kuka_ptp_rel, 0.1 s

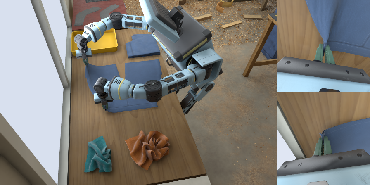R joints 122 40 -102 61 -83 83 -57, 639 -367 72, 0 0 -100, -98 21 0, 4. L joints 116 8 -95 52 -89 84 -60, 642 76 49, 0 0 -100, -97 25 0, 8. Torso joints 378. Base. Camera 814 970 1198, -28 -60 -75, -91 42 0

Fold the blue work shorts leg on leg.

R: PTP_REL {A1 1.43, A2 1.91, A3 0.35, A4 3.61, A5 -0.45, A6 0.24, A7 1.68}
R: GRIP(5.9)
L: PTP_REL {A1 0.73, A2 0.85, A3 0.25, A4 1.98, A5 0.10, A6 0.38, A7 1.06}
L: GRIP(4.3)
